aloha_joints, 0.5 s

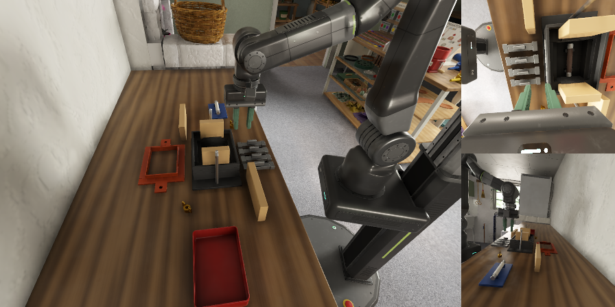R joints -14 21 91 0 68 86, 486 37 106, 1 0 -100, 95 31 0, 28. Torso joints 462. Base. Camera 435 614 502, 11 -74 -67, -98 -17 3
[-0.241, 0.360, 1.585, -0.003, 1.192, 1.495, 0.26, 0.462, 0.000, 0.000, 0.000]

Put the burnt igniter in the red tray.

[-0.327, 0.567, 1.388, -0.004, 1.187, 1.590, 0.26, 0.462, 0.000, 0.000, 0.000]
